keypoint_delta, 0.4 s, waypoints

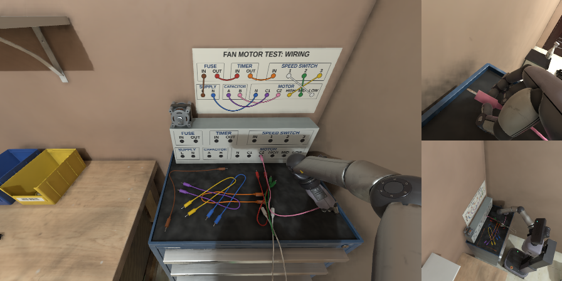R 420 535 306, 56 82 10, 17 0 -99, 2, tips 14 28 90, 16 48 92, 6 37 53, -8 35 48. Base. Head 6 38. Camera 1530, 0 61 79, 100 0 0

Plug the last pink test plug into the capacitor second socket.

R499491497499500502498500511t501506498i501494497m500500500r500501499 B500500500 E500500
